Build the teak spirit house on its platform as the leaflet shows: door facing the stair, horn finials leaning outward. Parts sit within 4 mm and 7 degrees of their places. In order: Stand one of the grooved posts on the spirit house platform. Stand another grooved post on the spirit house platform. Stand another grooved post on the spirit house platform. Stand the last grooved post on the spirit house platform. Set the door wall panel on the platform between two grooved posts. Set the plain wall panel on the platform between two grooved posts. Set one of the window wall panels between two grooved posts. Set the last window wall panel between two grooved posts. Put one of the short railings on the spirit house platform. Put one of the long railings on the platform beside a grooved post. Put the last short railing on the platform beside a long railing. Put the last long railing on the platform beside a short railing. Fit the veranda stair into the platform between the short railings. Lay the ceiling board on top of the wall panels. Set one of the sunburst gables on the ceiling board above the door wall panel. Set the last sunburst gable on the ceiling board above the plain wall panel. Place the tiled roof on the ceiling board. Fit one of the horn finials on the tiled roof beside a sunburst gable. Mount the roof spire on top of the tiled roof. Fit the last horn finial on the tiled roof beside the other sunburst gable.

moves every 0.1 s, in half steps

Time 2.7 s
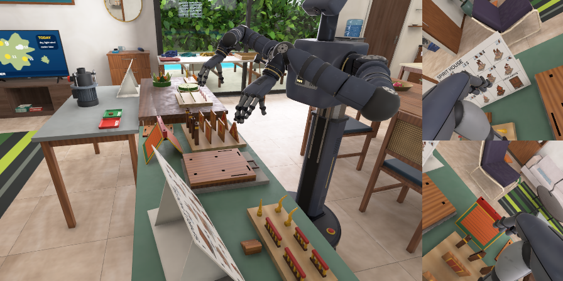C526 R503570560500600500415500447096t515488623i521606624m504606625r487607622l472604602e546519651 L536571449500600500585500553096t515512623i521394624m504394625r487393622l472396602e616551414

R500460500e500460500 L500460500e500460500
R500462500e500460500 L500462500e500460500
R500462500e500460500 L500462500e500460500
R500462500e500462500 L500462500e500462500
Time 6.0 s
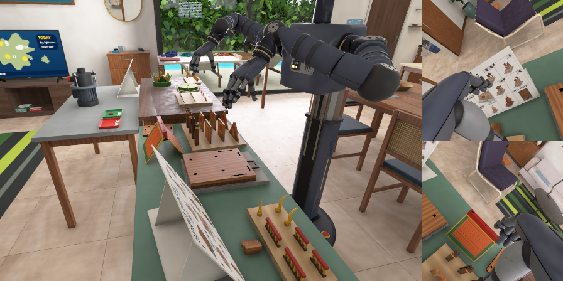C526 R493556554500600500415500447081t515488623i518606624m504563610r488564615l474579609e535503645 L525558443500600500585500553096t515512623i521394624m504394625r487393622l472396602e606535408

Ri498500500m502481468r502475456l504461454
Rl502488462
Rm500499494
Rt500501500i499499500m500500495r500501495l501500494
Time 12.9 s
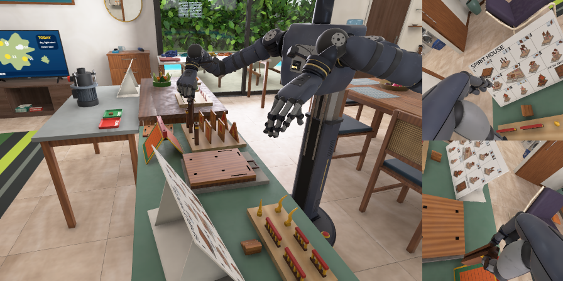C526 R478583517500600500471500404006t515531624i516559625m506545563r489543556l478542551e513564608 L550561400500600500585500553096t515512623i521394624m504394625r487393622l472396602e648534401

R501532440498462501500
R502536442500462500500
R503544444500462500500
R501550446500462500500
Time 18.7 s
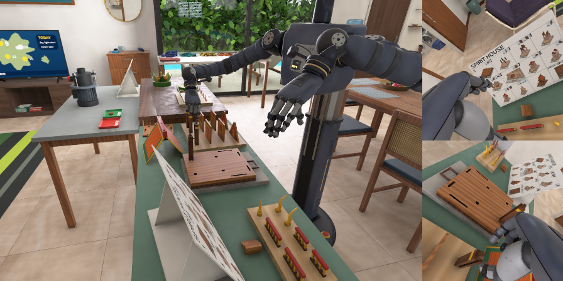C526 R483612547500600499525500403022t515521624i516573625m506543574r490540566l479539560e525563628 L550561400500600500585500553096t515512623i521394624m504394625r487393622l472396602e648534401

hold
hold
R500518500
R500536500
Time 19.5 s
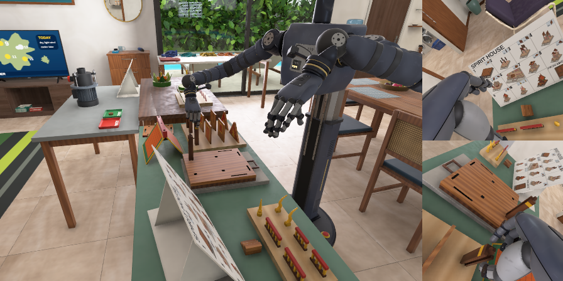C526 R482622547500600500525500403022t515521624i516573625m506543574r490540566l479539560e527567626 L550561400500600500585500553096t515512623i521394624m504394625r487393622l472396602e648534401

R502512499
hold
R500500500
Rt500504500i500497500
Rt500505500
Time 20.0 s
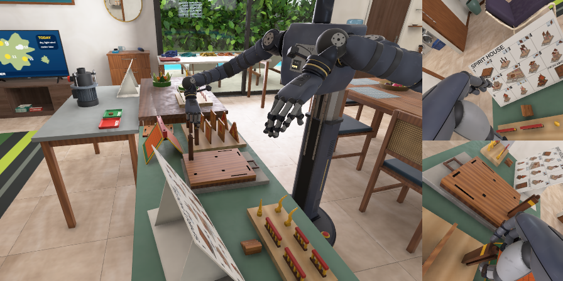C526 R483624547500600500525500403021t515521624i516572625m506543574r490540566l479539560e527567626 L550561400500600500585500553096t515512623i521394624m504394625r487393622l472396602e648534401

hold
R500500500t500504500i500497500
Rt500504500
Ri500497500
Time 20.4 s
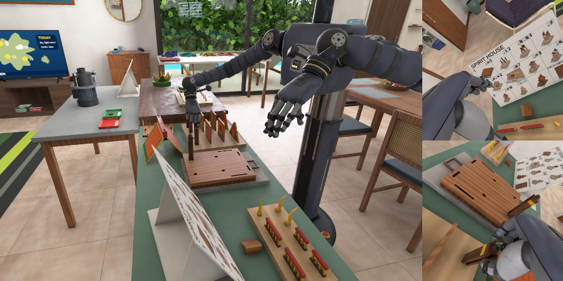C526 R483624547500600500525500403014t515527624i516569625m506543574r490540566l479539560e527567626 L550561400500600500585500553096t515512623i521394624m504394625r487393622l472396602e648534401

Rt500504500i500497500
Rt500504500
Ri499497500
Rt500503500i500497500
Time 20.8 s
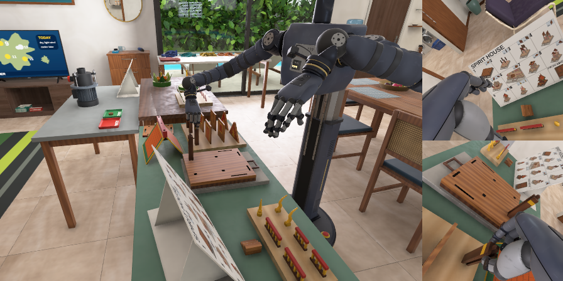C526 R483624547500600500525500403008t515532624i516566625m506543574r490540566l479539560e527567626 L550561400500600500585500553096t515512623i521394624m504394625r487393622l472396602e648534401

Rt500504500i500497500
Ri500496500
Rt500503499i500497499r500500499l500500499
Rt500508497i501491497m500500498r500500497l500500498
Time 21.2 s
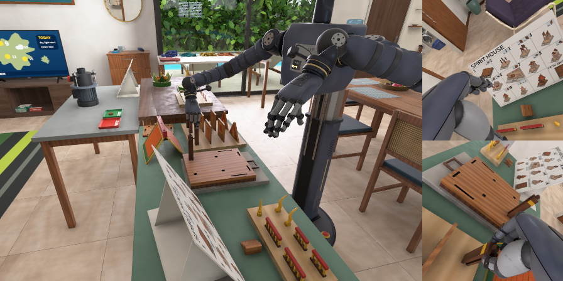C526 R483624547500600500525500403006t515533624i515564625m506543574r490540566l479539560e527567626 L550561400500600500585500553096t515512623i521394624m504394625r487393622l472396602e648534401

Rt501515495i502485495m500500497l501500497
Rt501516494i502485495m500500497r500500497
R500498500m500500497r500500497l501501497
R500486500m500500497r500500497
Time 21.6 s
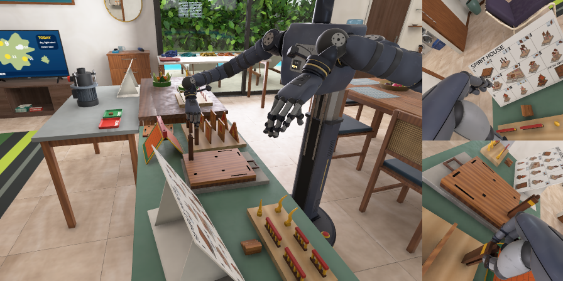C526 R483623547500600500525500403004t515534624i515563625m507543571r490540562l479539556e527567626 L550561400500600500585500553096t515512623i521394624m504394625r487393622l472396602e648534401

R501472497i503485495m500500497r500500497l500500498
R504456492m500500497r500500497l500500498
R509448479
R521448454m500500497r500501497l500501498
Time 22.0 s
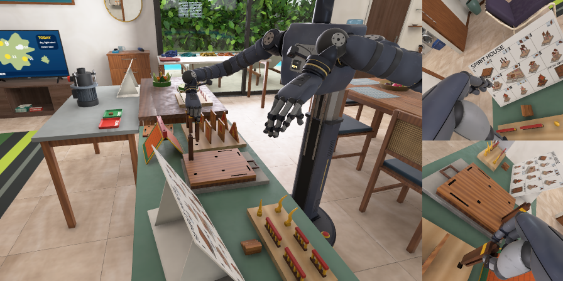C526 R483615545500600500525500403004t515534624i516563625m507544568r490540559l479539554e526565626 L550561400500600500585500553096t515512623i521394624m504394625r487393622l472396602e648534401

R533454428
R539464411t502515495m500500497l500501498
R542472406
R544480405m500501498r500501499l500501499
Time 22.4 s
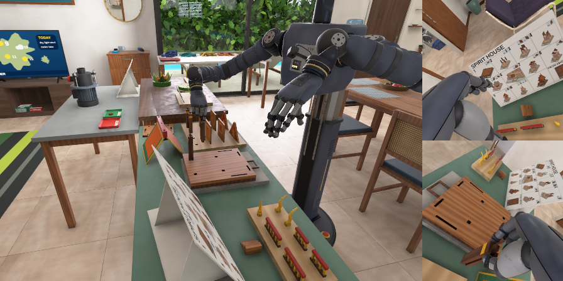C526 R492607525500600501525501403004t515534624i516563625m507544564r490541557l478541552e521569617 L550561400500600500585500553096t515512623i521394624m504394625r487393622l472396602e648534401

R542484406
R543486403
R543490403500502500500m500501499r500501499
R543494403
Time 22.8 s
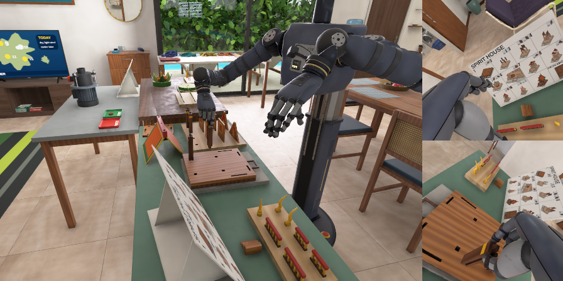C526 R500605507500600501525501403005t515534624i516563625m507545563r490542557l478541551e517574601 L550561400500600500585500553096t515512623i521394624m504394625r487393622l472396602e648534401

R544498405
R544502405
R544504405498502501500
R539510411
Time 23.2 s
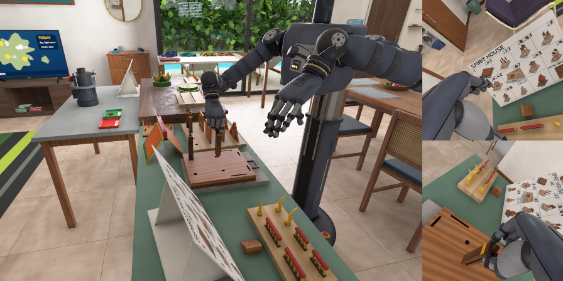C526 R510605484500600501524501403005t515534624i516563625m507545563r490542556l478541551e516578583 L550561400500600500585500553096t515512623i521394624m504394625r487393622l472396602e648534401

R535516423
R526522443
R517524464
R509516484
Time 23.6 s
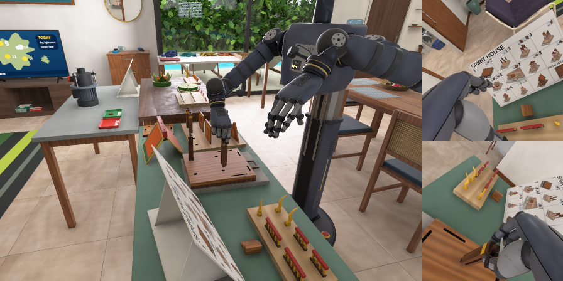C526 R515609473500600501524501403005t515534624i516563625m507545563r490542556l478541551e519580571 L550561400500600500585500553096t515512623i521394624m504394625r487393622l472396602e648534401

hold
hold
hold
R499502503497504499500
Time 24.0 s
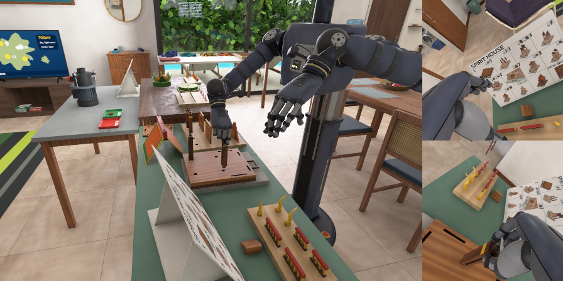C526 R515610472500600500523500403005t515534624i516563625m507545563r490542556l478541551e519580571 L550561400500600500585500553096t515512623i521394624m504394625r487393622l472396602e648534401

R497506503496506500500
R498508505494506500500t503515495i501485495r499501500
R497506503494506500500
R499506503
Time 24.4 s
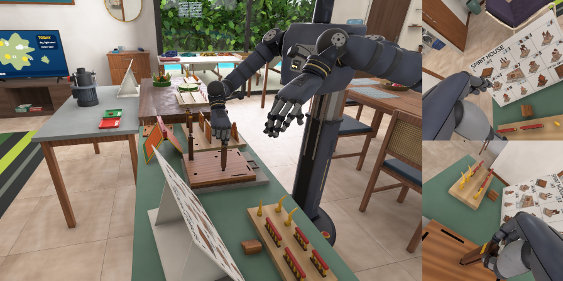C526 R515612473500600496519496402005t517534624i515563625m507545562r490543556l478541551e520582574 L550561400500600500585500553096t515512623i521394624m504394625r487393622l472396602e648534401

R500506500
R502506499500502500500
R502506499
R500508500
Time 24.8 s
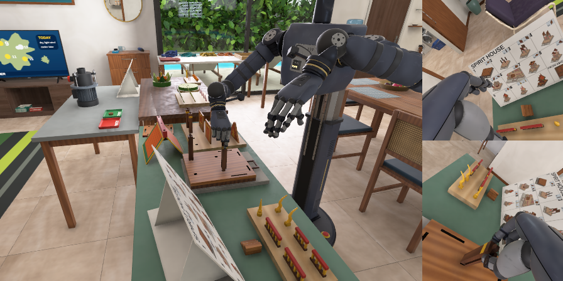C526 R515613473500600496518496402005t517534624i515563625m507545562r489543556l478541551e521583574 L550561400500600500585500553096t515512623i521394624m504394625r487393622l472396602e648534401

R501512502
R501510502
hold
hold
hold
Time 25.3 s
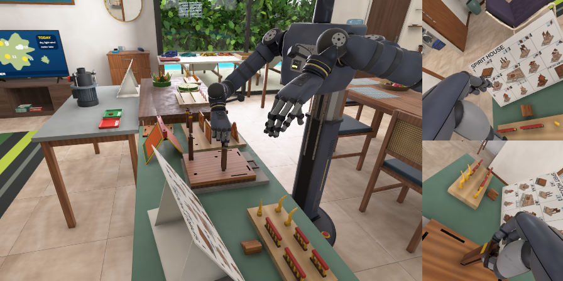C526 R515614473500600495518495402005t517534624i515563625m507545562r489543556l478541551e521583574 L550561400500600500585500553096t515512623i521394624m504394625r487393622l472396602e648534401

R498500501t500515495
R499492503
R500486500
R500484500
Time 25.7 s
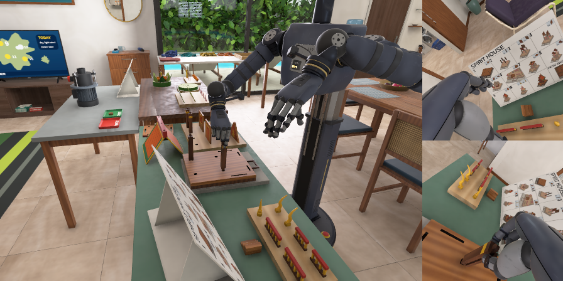C526 R515612473500600496518496402005t516534624i515563625m507545562r489543556l478541551e521583574 L550561400500600500585500553096t515512623i521394624m504394625r487393622l472396602e648534401

hold
hold
hold
R500500500500496500500
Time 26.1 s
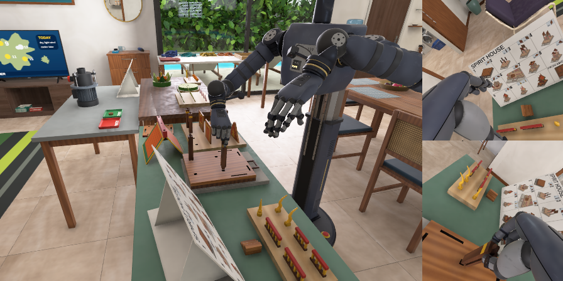C526 R515611473500600496518496402005t516534624i515563625m507545562r489543556l478541551e520582574 L550561400500600500585500553096t515512623i521394624m504394625r487393622l472396602e648534401

R500502500500492500500
R500502500501488497500
R500504500501490497500
R500506500
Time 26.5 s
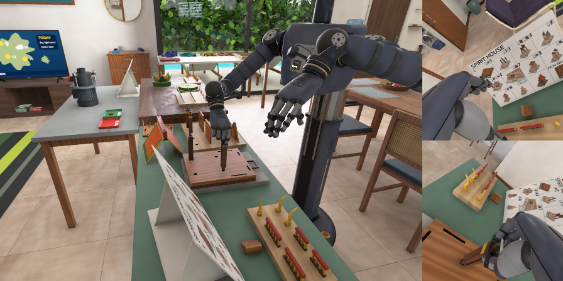C526 R515612473501600497525496403005t516534624i515563625m507545562r489543556l478541551e520581573 L550561400500600500585500553096t515512623i521394624m504394625r487393622l472396602e648534401

R500510500500498500500
R500514500
R502514499
R502508499
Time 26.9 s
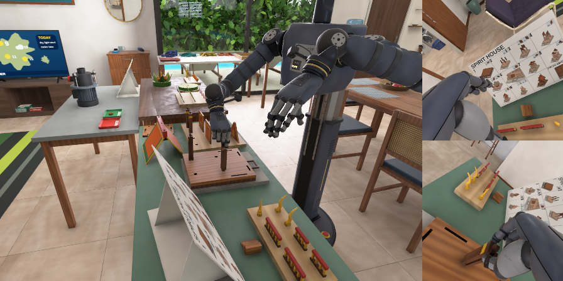C526 R515614473501600497526496403005t516534624i515563625m507545562r489543556l478541551e520582573 L550561400500600500585500553096t515512623i521394624m504394625r487393622l472396602e648534401

R500502500
hold
hold
R501506502
R500512500
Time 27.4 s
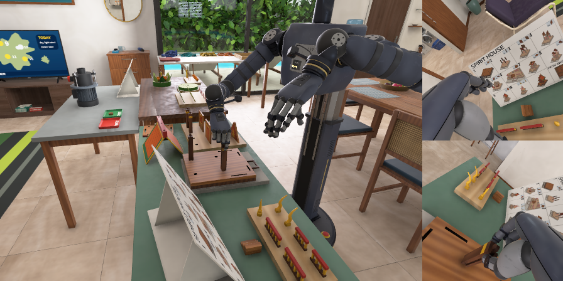C526 R515615473501600496526496403005t516534624i515563625m507545562r489543556l478541551e521582573 L550561400500600500585500553096t515512623i521394624m504394625r487393622l472396602e648534401

R500512500
R500506500t500511497i502488497
Rt500504499i501496499
Rt500499500i500501500
Rt500498500i500502500
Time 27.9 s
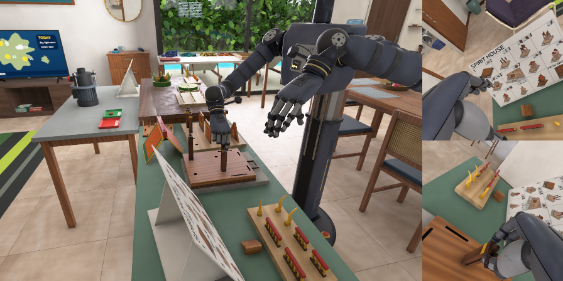C526 R515617473501600496526496403006t516534624i515564625m507545562r489543556l478541551e521583573 L550561400500600500585500553096t515512623i521394624m504394625r487393622l472396602e648534401

Rt500497500i500503500
R500502500t500496500i500504500
Rt500490500i500507500m500499505r500499502l500499502
Ri500505500m500498507r500498506l501498505
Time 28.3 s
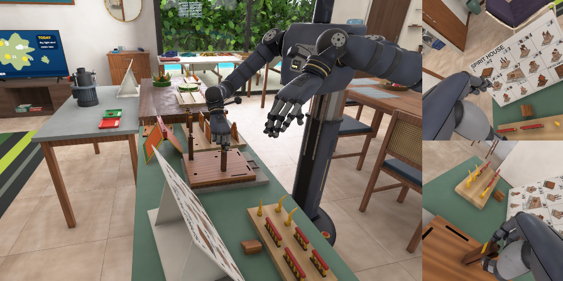C526 R515617473501600497526496403014t516529624i515569625m507545563r490543557l478541552e521583573 L550561400500600500585500553096t515512623i521394624m504394625r487393622l472396602e648534401

Rm500499508r500499504l500499504
Rm500500506
R500496500t500499500m500500505r500500502l500500502
R500480500
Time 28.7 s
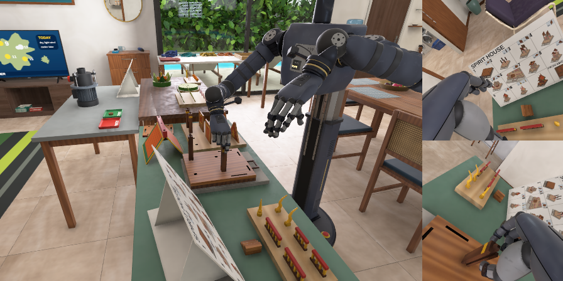C526 R515617473501600497526496403021t516522624i515572625m507544572r490541561l478540556e521583573 L550561400500600500585500553096t515512623i521394624m504394625r487393622l472396602e648534401

R499458503
R495438515500502500500r500500502l501500502
R488428532500506500500
R475440560502518499500r500500502
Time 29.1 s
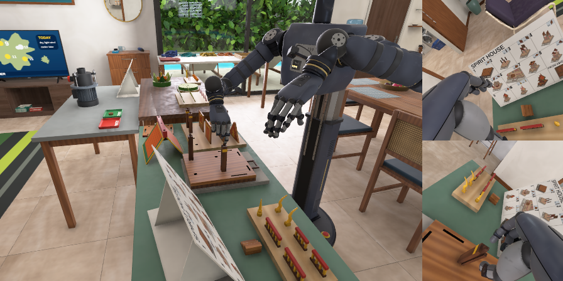C526 R514605476501600496524496403021t516522624i515572625m507543574r490541564l478539558e518579576 L550561400500600500585500553096t515512623i521394624m504394625r487393622l472396602e648534401

R467456583502528499500r500500502l500500501
R465474594502534499500
R465482594500538500500r500499501
R466486592502540499500
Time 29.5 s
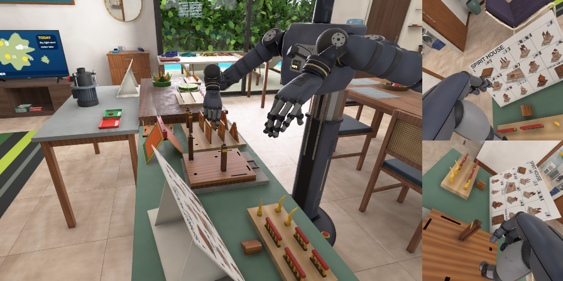C526 R506598495500600497500497400021t516522624i515572625m507543574r490541566l478539559e518577594 L550561400500600500585500553096t515512623i521394624m504394625r487393622l472396602e648534401

R465490590502538499500
R465494590502538499500
R464496592502538499500
R464496592502540499500
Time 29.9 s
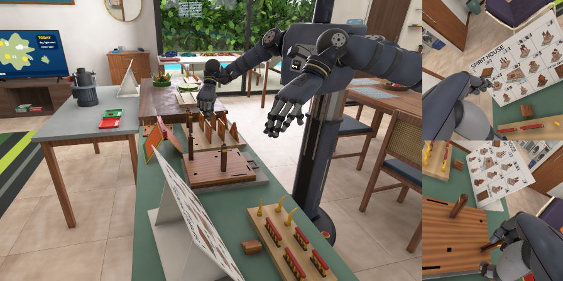C526 R499596514500600497471497404021t516522624i515572625m507543574r490540566l478539559e522573613 L550561400500600500585500553096t515512623i521394624m504394625r487393622l472396602e648534401

R464498592502540499500
R466502592502538499500
R465504590502538499500
R463504590502538499500
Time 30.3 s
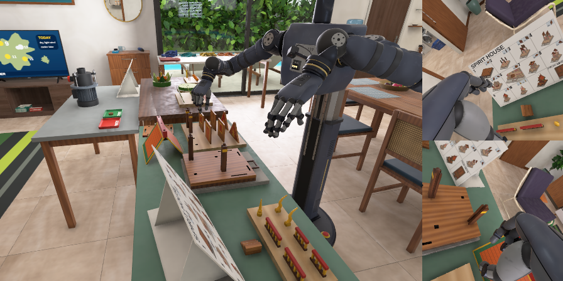C526 R491596534500600498445498417021t516522624i515572625m507543574r490540566l478539559e528564630 L550561400500600500585500553096t515512623i521394624m504394625r487393622l472396602e648534401

R465506590502538499500
R466510592502540499500
R465512590502540499500
R468510580502534499500e516412543
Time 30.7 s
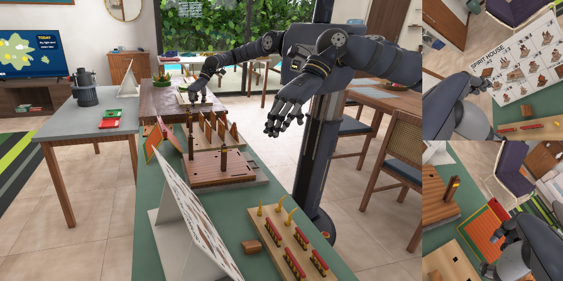C526 R484598553500600499423499436021t516522624i515572625m507543574r490540566l478539559e535549644 L550561400500600500585500553096t515512623i521394624m504394625r487393622l472396602e648534401

R474510567502528499500e509418529
R475512560500526500500e525480521
R473518570500530500500e547542517
R470526586502536499500
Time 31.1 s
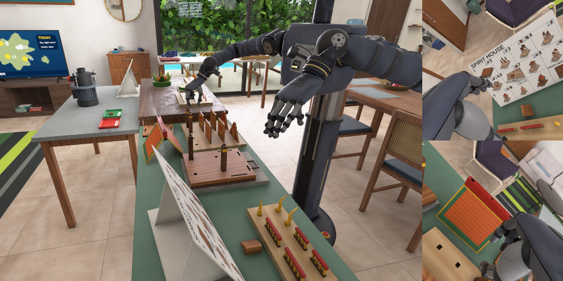C526 R478601567500600499411499454021t516522624i515572625m507543574r490540566l478539559e541544649 L550561400500600500585500553096t515512623i521394624m504394625r487393622l472396602e648534401

R469534588503534501500
R472542579503526501500
R480544554502516499500
R488540530
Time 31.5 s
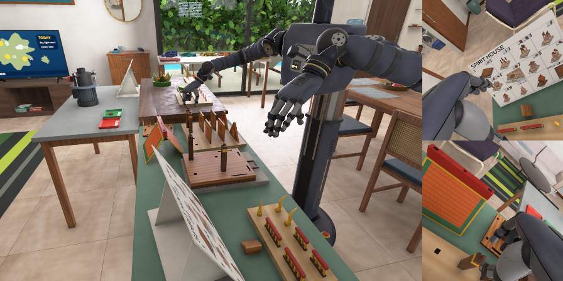C526 R472609584500600499404500472021t516522624i515572625m507543574r490540566l478539559e550553650 L550561400500600500585500553096t515512623i521394624m504394625r487393622l472396602e648534401

R495524510503502501500
R499508503
R500500500
hold
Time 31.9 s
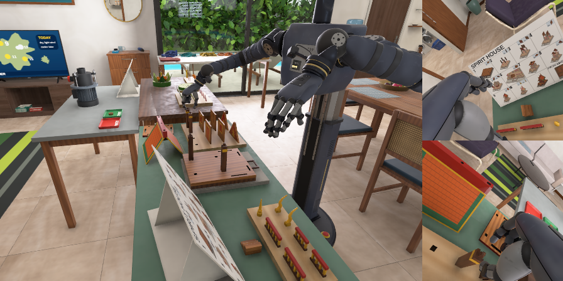C526 R472612585500600500404500473021t516522624i515572625m507543574r490540566l478539559e550554650 L550561400500600500585500553096t515512623i521394624m504394625r487393622l472396602e648534401

R502504499
R502518499
R500534500
R500542500
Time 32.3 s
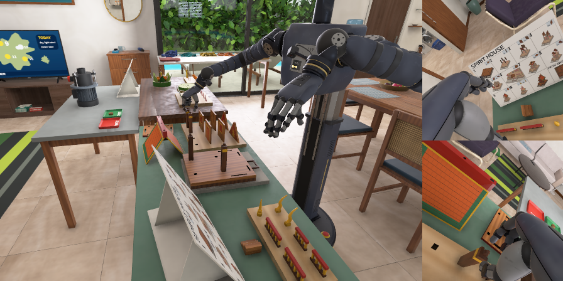C526 R472617585500600501404500473021t516522624i515572625m507543574r490540566l478539559e550556650 L550561400500600500585500553096t515512623i521394624m504394625r487393622l472396602e648534401

R500542500
R500532500
R500524500e499506496
R500512500
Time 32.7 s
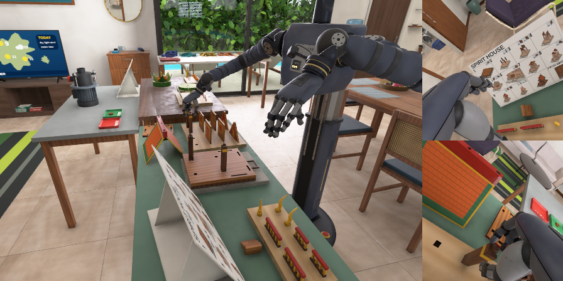C526 R472624585500600500404500473021t516522624i515572625m507543574r490540566l478539559e551559648 L550561400500600500585500553096t515512623i521394624m504394625r487393622l472396602e648534401

hold
hold
Rt500503500i500497500
Ri500496500
Rt499504500
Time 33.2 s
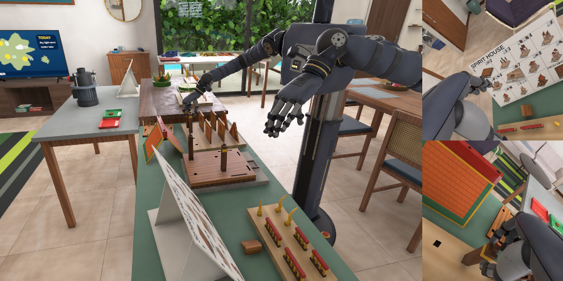C526 R472624585500600500404500473017t516524624i515569625m507543574r490540566l478539559e551559648 L550561400500600500585500553096t515512623i521394624m504394625r487393622l472396602e648534401

Ri499496500
Rt499503500i499496500
Ri500496500
Rt500503500i500496500
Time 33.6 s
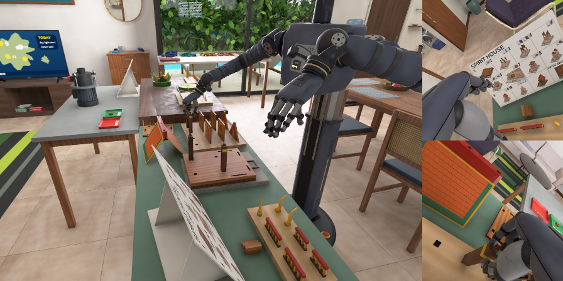C526 R472624585500600500404500473013t515527624i515566625m507543574r490540566l478539559e551559648 L550561400500600500585500553096t515512623i521394624m504394625r487393622l472396602e648534401

Rt500503500i500496500
Rt500503500i500496500
Rt500503500i500495500
Rt500503500i501495500
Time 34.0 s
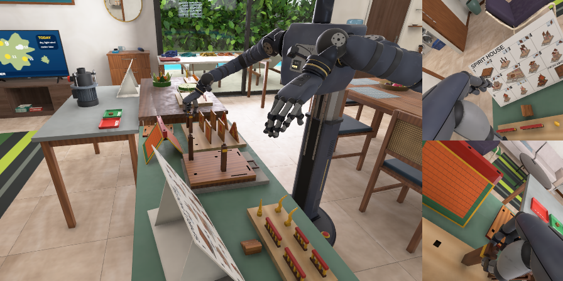C526 R472624585500600500404500473008t515530624i515562626m507543574r490540566l478539559e551559648 L550561400500600500585500553096t515512623i521394624m504394625r487393622l472396602e648534401

Ri501496499l501500500
Rt501510497i502491496m500500498r500500498l501500498
Rt502516495i503485494m500500497r500500497
Rt502517494l501500497
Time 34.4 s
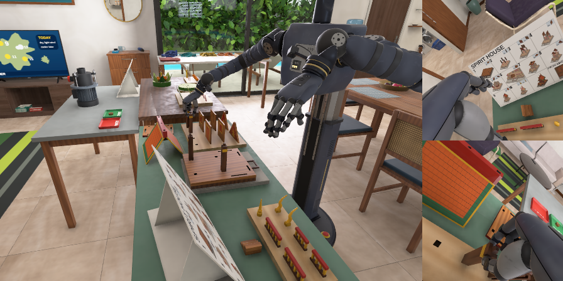C526 R472624585500600500404500473006t515531624i517560625m507544572r490540564l479539557e551559648 L550561400500600500585500553096t515512623i521394624m504394625r487393622l472396602e648534401

R500486500i502485495m500500497r500500497
R501472497m500500497r500500497l501500498
R505458490500498500500i501484494m500500497l500500498
R509448479499494498500t502514496m500500497r500500497l500500498
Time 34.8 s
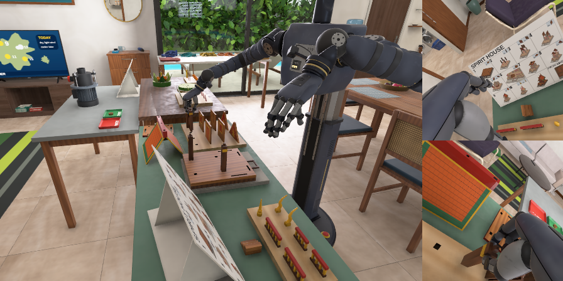C526 R472617584500600500404500472005t515532623i516560625m507544568r490540561l479539555e550556649 L550561400500600500585500553096t515512623i521394624m504394625r487393622l472396602e648534401

R519450459499482498500
R526460439500472500500m500500497r500501497l500501498
R529472434500466500500
R529478434500462500500t502516495m500500497r500501498l500501498
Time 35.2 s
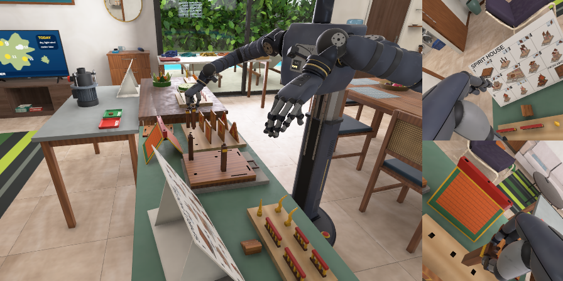C526 R477610573500600500410500456005t515531624i516560625m507544566r490541558l478540553e545550649 L550561400500600500585500553096t515512623i521394624m504394625r487393622l472396602e648534401

R529482434500462500500
R527484435500462500500
R529486434497462499500m500501499r500501499l500501499
R529490434497462499500
